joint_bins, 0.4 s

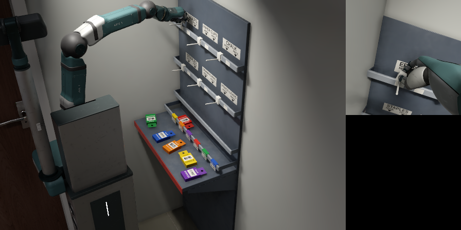R joints 80 2 87 29 30, 196 -584 543, 38 -41 -83, -24 -91 34, 0, tips 22 56 117, 21 81 125, 6 43 74. Torso joints 603. Base. Camera -1371 350 1287, 72 -40 -57, -51 -86 -3

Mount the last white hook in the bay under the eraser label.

128 126 141 117 128 0 128 128 128 128 128 128 128 128 128 128 128 128 128
